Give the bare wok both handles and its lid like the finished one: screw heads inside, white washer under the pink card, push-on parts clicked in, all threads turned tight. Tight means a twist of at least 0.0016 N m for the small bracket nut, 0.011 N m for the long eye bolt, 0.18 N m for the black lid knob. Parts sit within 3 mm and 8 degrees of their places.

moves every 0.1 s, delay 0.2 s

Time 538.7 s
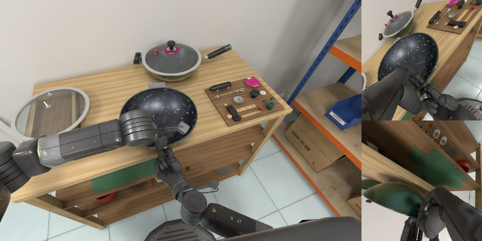C552 R487637327465459584466589530000t518535606i519556607m507544568r490541561l478540555e579627246 L486633323510597479500479402042t515483624i521424625m504428625r488429622l473429609e405587285 E490552

Rt497498500i504503500m500500503r500500503l500500502
Rt493500500i507499500m500500502l500500502
Rt492502500i508497500m500500502r500500502
Rt494502500i505496500l501500502
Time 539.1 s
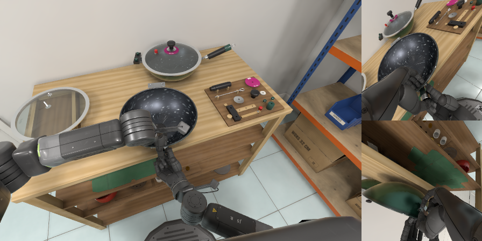C552 R487637327465459584466589530004t516533606i521560607m507544572r490541565l478540558e579627246 L486633323510597479500479402042t515483624i521424625m504428625r488429622l473429609e405587285 E490552

Rt498503500i501496500m500501502r500500502
Rt501505499i497495499
Rt503506499i496494499
Ri497496499
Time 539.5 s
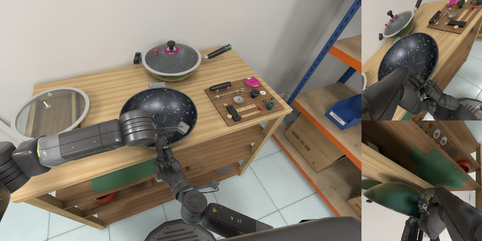C552 R487637327465459584466589530000t510535606i527555607m507544574r490541567l479540560e579627246 L485633323510597479500479402042t515483624i521424625m504428625r488429622l473429609e404587285 E490552

Rm500500501l500500501
Rt502502499i498500499r500500501
Rt503501499
Rt503501499i497500500
